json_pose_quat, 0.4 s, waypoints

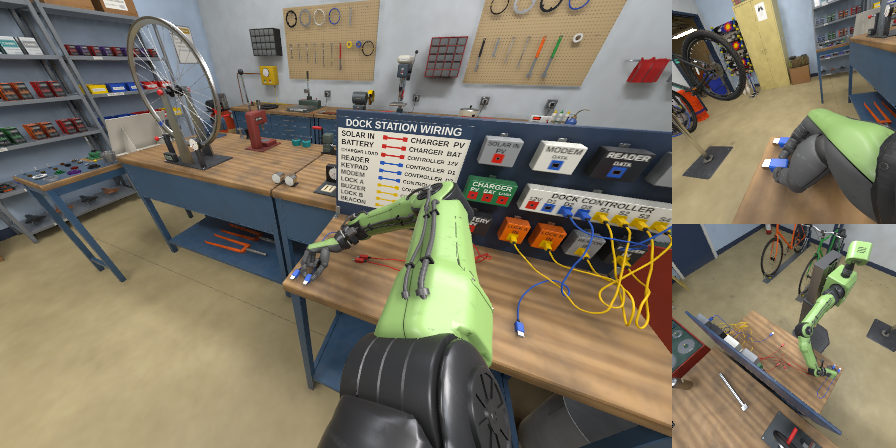R 401 -442 12, -5 73 -68, 100 8 1, 2, tips 16 35 123, 17 60 124, 7 43 66, -10 41 58. Base. Head -60 36. Camera 94 -76 545, 41 -70 -58, -86 -50 0
{"arm": {"position": [0.401, -0.442, 0.012], "rotation": [0.292, -0.621, -0.674, -0.274], "gripper": 0.002, "thumb": [0.016, 0.035, 0.123], "index": [0.017, 0.060, 0.124], "middle": [0.007, 0.043, 0.066], "ring": [-0.010, 0.041, 0.058]}, "base": [0.000, 0.000, 0.000], "head": [-1.044, 0.620]}

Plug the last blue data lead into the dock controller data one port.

{"arm": {"position": [0.403, -0.443, 0.041], "rotation": [0.319, -0.600, -0.676, -0.284], "gripper": 0.000, "thumb": [0.018, 0.055, 0.116], "index": [0.019, 0.040, 0.116], "middle": [0.007, 0.044, 0.063], "ring": [-0.010, 0.042, 0.056]}}
